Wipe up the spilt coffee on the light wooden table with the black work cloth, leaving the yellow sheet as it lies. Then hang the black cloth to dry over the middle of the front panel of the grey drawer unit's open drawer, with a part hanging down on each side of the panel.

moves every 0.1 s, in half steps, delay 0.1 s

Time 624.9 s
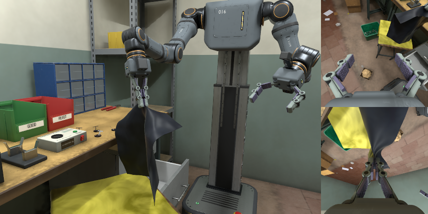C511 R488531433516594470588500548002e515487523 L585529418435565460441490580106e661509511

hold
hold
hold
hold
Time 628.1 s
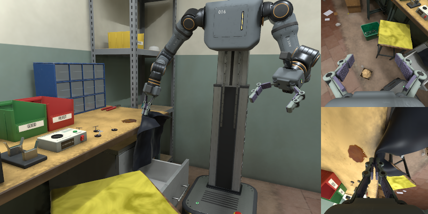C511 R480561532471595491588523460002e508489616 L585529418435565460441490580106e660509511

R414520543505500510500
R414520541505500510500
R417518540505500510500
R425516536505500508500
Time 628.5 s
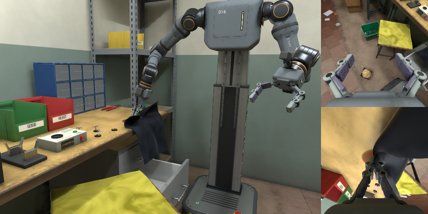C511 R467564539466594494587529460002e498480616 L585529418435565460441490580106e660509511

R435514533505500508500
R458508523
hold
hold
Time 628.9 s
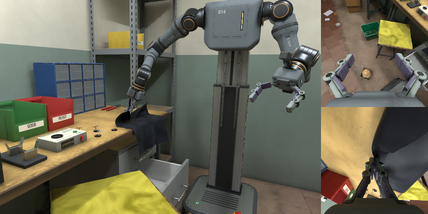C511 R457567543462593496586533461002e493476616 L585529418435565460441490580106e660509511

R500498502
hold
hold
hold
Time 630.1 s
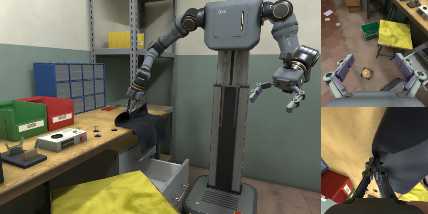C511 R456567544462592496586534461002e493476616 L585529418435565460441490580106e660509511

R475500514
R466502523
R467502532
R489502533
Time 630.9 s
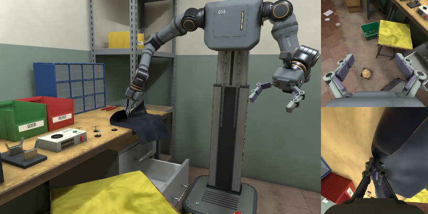C511 R455568549462592496586534461002e488467616 L585529418435565460441490580106e660509511

R579500468
R579500464
R575500462
R555500458
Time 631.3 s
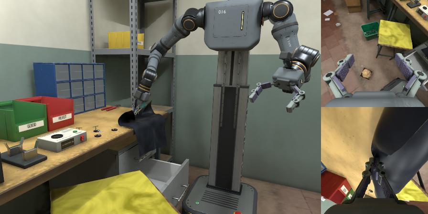C511 R466568545461592496586534461002e498478618 L585529418435565460441490580106e660509511

R530500456
R492502469
R463502489
R441502511
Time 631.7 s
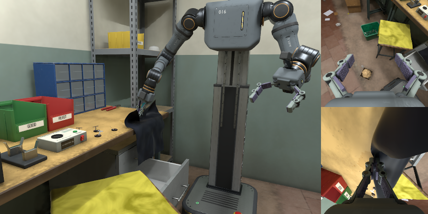C511 R470568539462592496586534461002e508489616 L585529418435565460441490580106e660509511

R428502526
R421502534
R421502538
R425502534
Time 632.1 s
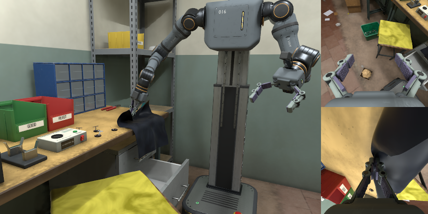C511 R460568542462592496586534461002e500483616 L585529418435564460441490580106e660509511

R435500533
R452502524
hold
hold
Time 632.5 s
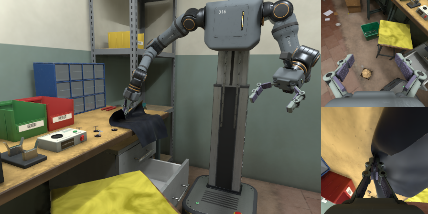C511 R451568546462592496586534461002e491473615 L585529418435565460441490580106e660509511

hold
hold
hold
hold
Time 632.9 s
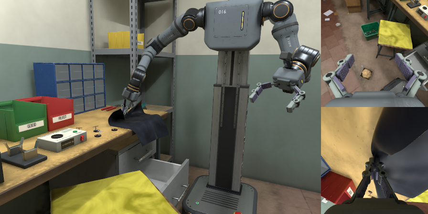C511 R450568546462592496586534461002e491472615 L585529418435565460441490580106e660509511

hold
hold
hold
hold
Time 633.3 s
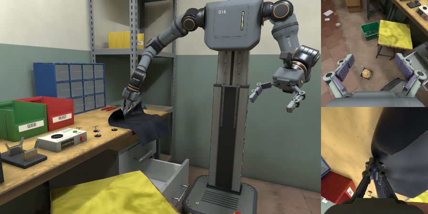C511 R450568546462592496586534461002e491472615 L585529418435565460441490580106e660509511

hold
hold
R516500495498500500500
R537500487496500498500
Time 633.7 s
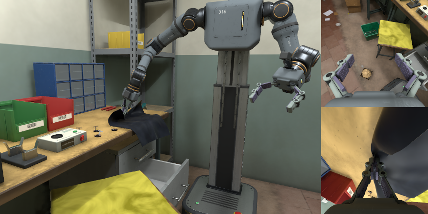C511 R450568546462592496586534461002e491472615 L585529418435565460441490580106e660509511

R562498475494500496500
R579496468492500493500
R589496463491500491500
R593494461491500491500
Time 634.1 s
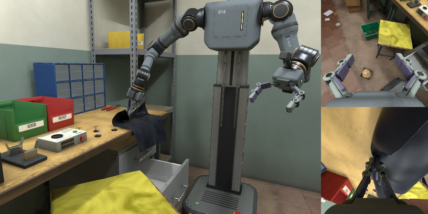C511 R458568543464593493586531460002e493475616 L585529418435565460441490580106e660509511

R595492459491500491500
R595490459491498491500
R599490462491498489500
R601490462489498489500
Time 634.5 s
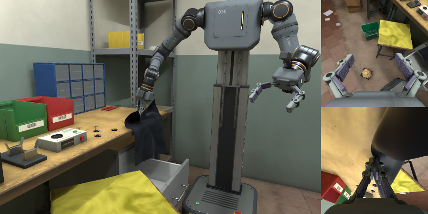C511 R475567535469594488588524459002e504485618 L585529418435565460441490580106e660509511

R605490462489500489500
R605492462487500489500
R603502464487500489500
R599520466487498491500
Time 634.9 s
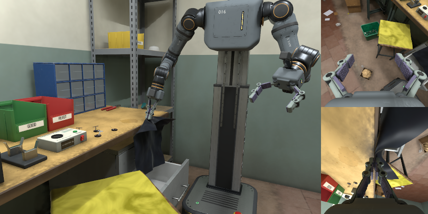C511 R489566530473595483589517458002e516492618 L585529418435565460441490580106e660509511

R585548471487498491500
R570576475487498491500
R554598480489500491500
R545610484489500491500
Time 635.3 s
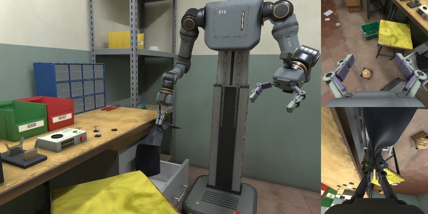C511 R502574525478595476590510458002e537501615 L585529418435565460441490580106e660509511

R550612480489500489500
R560608477489498487500
R573598470491500485500
R583588464491500483500
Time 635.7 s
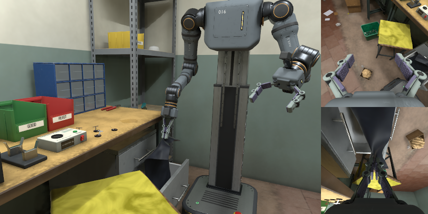C511 R511593521485594470591502458002e550506606 L585529418435565460441490580106e660509511

R589582461491500483500
R593578461493500481500
R593578459493500481500
R591578461493500481500
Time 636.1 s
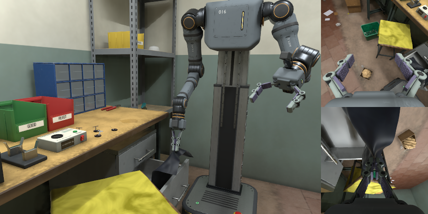C511 R525607515493594467590492458002e557509596 L585529418435565460441490580106e660509511

R581576466493500483500
R566572473495498486500
R552568480
R539568483501498492500
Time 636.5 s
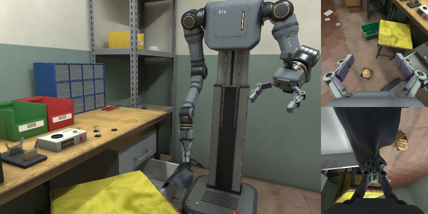C511 R536617510500594465590484458002e559511588 L585529418435565460441490580106e660509511

R533568487501500492500
R527570488501500492500
R525564490
R519556493502500494500
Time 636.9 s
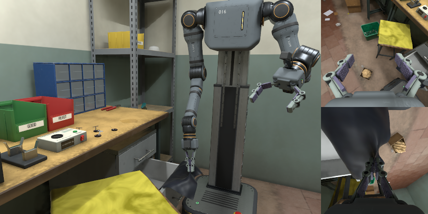C511 R541628507504593465589481459002e556513578 L585529418435565460441490580106e660509511

R512536497
R506518498
hold
hold
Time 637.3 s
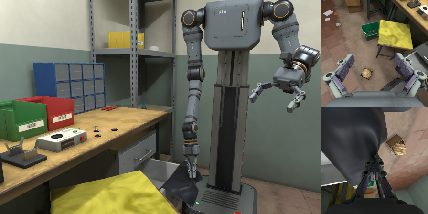C511 R543635506505594466589480458002e552513569 L585529418435565460441490580106e660509511

hold
hold
hold
hold
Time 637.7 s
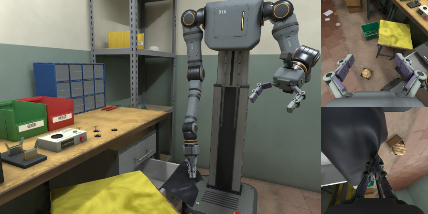C511 R543635506506594466589480458002e551513569 L585529418435565460441490580106e660509511

hold
R500498500
hold
hold
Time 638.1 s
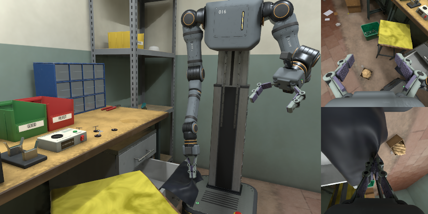C511 R543635506506594466589480458002e551513569 L585529418435565460441490580106e660509511

R500500500500500500528
hold
hold
hold
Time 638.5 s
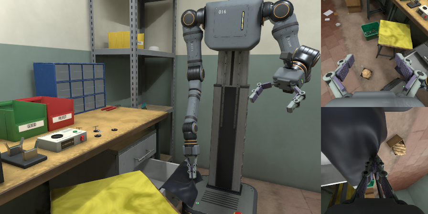C511 R543635506506594466589480458012e551513568 L585529418435565460441490580106e660509511

hold
hold
R500498502
hold
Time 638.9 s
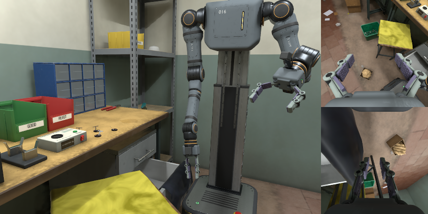C511 R543635506506594466589480458030e551513568 L585529418435564460441490580106e660509511

R500488502
R498472502
R494446500
R486418499
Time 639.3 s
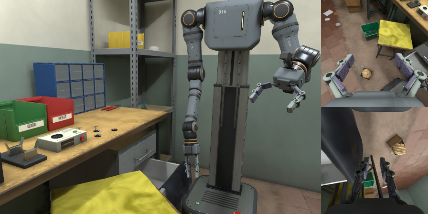C511 R543632506506594466589480458030e553513572 L585530418435565460441490580106e660509511

R476396496498498502540
R460384493500498506540
R447380490499496512540
R433382487501496516540
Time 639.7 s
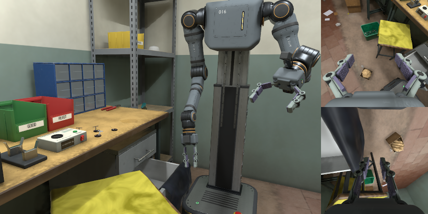C511 R539617505505594466589481459035e558512582 L585529418435564460441490580106e660509511

R425388488500494520540
R423394488500494520500
R431408489501494518500
R443428489501496514500
